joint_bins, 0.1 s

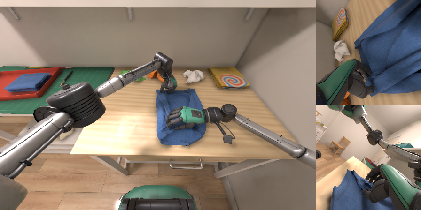R joints 33 59 -45 110 131 -48 -85, 406 -67 31, 3 61 -79, 2 79 61, 27, tips 15 26 125, 21 68 125, 4 68 125, -13 68 122, -27 70 110. L joints 85 2 -74 52 62 -69 -29, 643 -40 30, 17 40 -90, -33 88 33, 27, tips 15 -26 124, 21 -68 126, 4 -68 126, -13 -68 121, -27 -70 110. Torso joints 191. Base. Head 0 38. Camera 168 0 453, 66 0 -75, 0 -100 0

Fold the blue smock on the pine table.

128 130 129 130 129 128 129 73 128 128 128 128 128 128 128 128 128 128 128 128 128 128 128 129 128 129 128 128 127 128 71 128 128 128 128 128 128 128 128 128 128 128 128 128 128 128 128 128 128 128 128 128
